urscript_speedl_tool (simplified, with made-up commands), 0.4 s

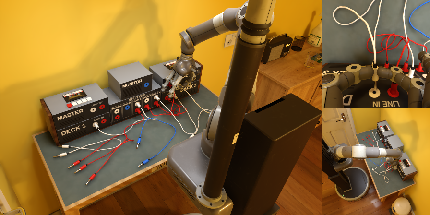R 145 851 1223, -5 100 -3, -83 -6 -56, 4, tips 0 -17 157, 30 95 176, 0 11 160, -30 98 175. Camera 996, 3 63 78, 100 -4 0

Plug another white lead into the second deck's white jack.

speedl(in_tool([-0.024, -0.004, 0.006, 0.00, 0.00, 0.00]), a=5)
rq_move(255)
set_thumb([0.000, 0.000, 0.000])
set_index([0.000, 0.000, 0.000])
set_middle([0.000, 0.000, 0.000])
set_ring([0.000, 0.000, 0.000])
